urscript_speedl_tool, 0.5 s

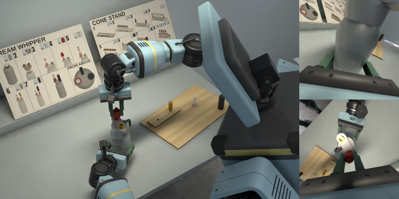R -141 1004 1144, -1 100 -1, -99 -1 -16, 25. L -130 1160 1127, 31 23 92, 95 -1 -32, 76. Base. Camera 1227, -1 64 77, 100 2 0

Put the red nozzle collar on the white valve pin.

speedl(in_tool([0.000, 0.002, 0.001, 0.00, 0.00, 2.18]), a=5) # right
rq_move(255) # right
speedl(in_tool([0.000, 0.000, 0.000, 0.00, 0.00, 0.00]), a=5) # left
rq_move(101) # left
set_base([0.000, 0.000, 0.000])
